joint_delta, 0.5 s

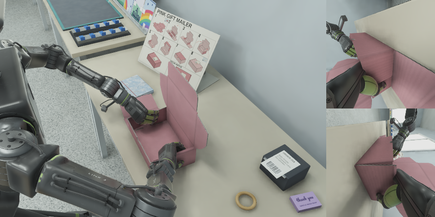R joints 78 46 -123 102 -54 -18 78, 506 -115 842, 74 9 -67, 1 99 15, 11, tips 13 36 122, 21 62 123, 4 61 126, -12 61 121, -28 62 109. L joints 42 49 -72 106 32 -26 -50, 510 132 842, 83 3 -55, 10 97 21, 0, tips 17 -40 124, 25 -54 127, 5 -51 124, -12 -49 120, -28 -49 109. Torso joints 457. Base. Camera 149 -745 1733, 32 68 -66, 90 -43 -1

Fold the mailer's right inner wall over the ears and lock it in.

R485490499486490495484489t505523490i499492497m501489496r500497499l501499500 L498499499496496503497501t502472487i494520491m500505497r500500500l500499500 B500500500
